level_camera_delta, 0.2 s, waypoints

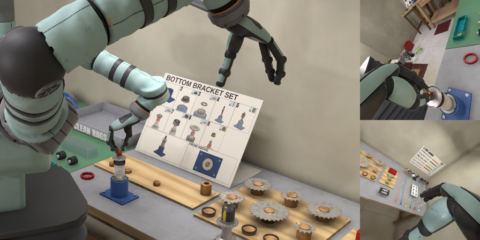R 125 270 942, 0 100 0, 91 0 41, 81, tips 13 -10 103, 18 89 104, 3 90 105. L -142 698 1632, 1 100 0, 96 0 27, 7, tips 15 -31 103, 20 -50 105, 5 -51 105. Base. Camera 858, 2 35 94, 100 -5 0

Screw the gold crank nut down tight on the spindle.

R500500500500500500500 L501499500500549500493t499486495i499509497m500509496 B500500500
